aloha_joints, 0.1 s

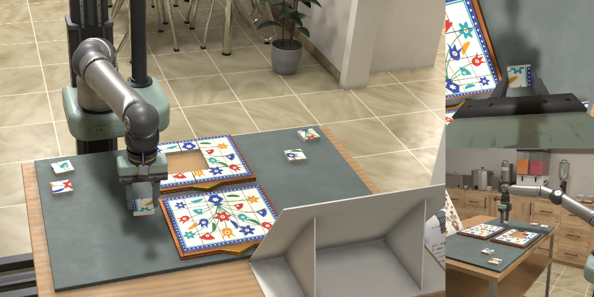R joints 15 63 50 39 -43 89 18, 744 -8 62, 1 -1 -100, -9 -100 1, 48. Torso joints 361. Base. Camera 2056 -270 1069, -80 27 -54, 30 95 5
[0.265, 1.103, 0.864, 0.673, -0.755, 1.558, 0.315, 0.44, 0.361, 0.000, 0.000, 0.000]

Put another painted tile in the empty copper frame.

[0.349, 0.996, 0.889, 0.937, -0.715, 1.469, 0.400, 0.35, 0.361, 0.000, 0.000, 0.000]
